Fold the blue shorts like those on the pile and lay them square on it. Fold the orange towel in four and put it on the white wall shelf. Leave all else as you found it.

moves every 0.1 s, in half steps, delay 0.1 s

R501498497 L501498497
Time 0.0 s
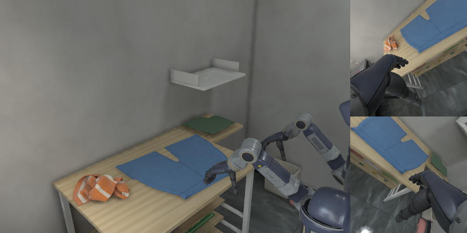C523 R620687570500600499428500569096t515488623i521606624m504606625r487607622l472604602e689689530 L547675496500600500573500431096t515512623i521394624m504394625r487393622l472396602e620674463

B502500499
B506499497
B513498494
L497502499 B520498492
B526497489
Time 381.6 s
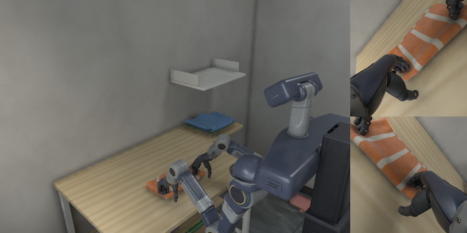C523 R534724586505600498414505550065t515507625i521587625m504587625r488587621l473588610e622710564 L493724544503600496553495415066t515493624i521412626m504412626r488413622l472411609e543716475

Ri500496500 Li500504500m500503500 B499500500
Lm500503500r500500499 B491500500
Rm500498500 B476500500
Lm500503500 B461500500
R511504488 L513506487i501503500r500499500 B452500500
Ri501497500 B451500500
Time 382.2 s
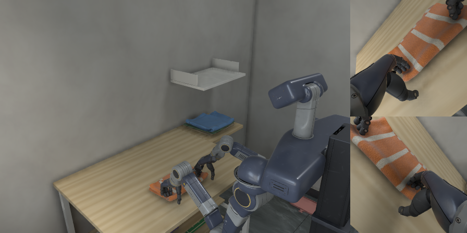C523 R542724578505600498414505550065t515507625i521587625m504587625r488587622l473588610e632710554 L501724536503600496553495415065t515493624i521413626m504413625r488413621l472411609e554716464

Rm500499501 B457500500
B471500500
B489500500
hold
hold
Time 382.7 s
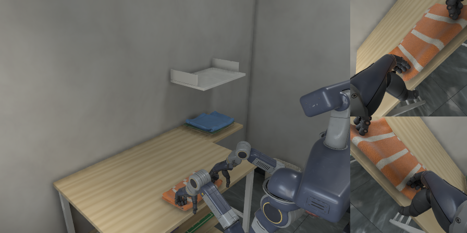C523 R555724566505600498414505550063t515507625i521585625m504585626r488587622l473588610e641710544 L514724523503600495553494415064t515493624i521415625m504415625r488413621l472411609e563716455

Ri500501500m500503500 Li500499500m500499500
Ri500503501 Li499496500m499496501
Ri500505501m499506501r500501499 Li499495500m499495501
L501508497497500499500i499495500m499495501r500499500
Ri499504500m499505501 Li500495500
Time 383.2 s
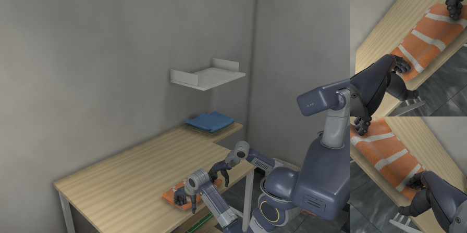C523 R554724566505600498413505550062t515507625i521584626m504585625r488587621l473588610e641710545 L513724524503600495552494415062t515493624i521416625m504416625r487412621l472411609e562716455

Ri499504500m500505501 Li500495500m500495501
Ri500505500 Li500495500m500495501
R500500500500500500500m500505501 L500500500500500500500i500495500m500495501
R502502499501500502500i500504499r500500501 L502502499501500502500i500495500m500494501r500501500
R504506495503500505500m500504500 L502506496505500504500
R509506492505500508500 L506506491511500505500m500496500
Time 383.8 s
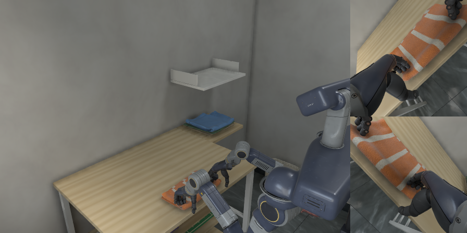C523 R554724566503600499413502550066t515507625i521588625m504588626r488588622l473588610e642711543 L513724524501600497552497415066t515493624i521412625m504412626r487412621l472411609e564717454

R513508487506500513500 L510508489513500506500
R515508486507500514500 L511508488514500507500i500499500m500498500
R516508485508500516500i501498500m501499500 L512508485515500509500i500501500m500501500
R516508485509500518500m501498500 L512510485517500511500i500502500
R515510483510500519500i501496501m501497500 L513510484518500512500i500503500m500503500
